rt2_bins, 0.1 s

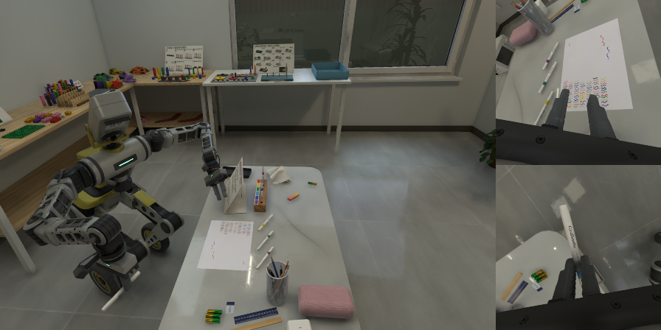R 549 -381 232, 0 0 -100, -99 -10 0, 10. L 460 211 143, 62 -46 -63, -77 -22 -60, 28. Base. Camera 1158 -655 919, -47 74 -49, 86 52 -4

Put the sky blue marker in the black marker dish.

0 128 128 128 128 128 128 254 128 128 128 128 128 128 189 128 128 136
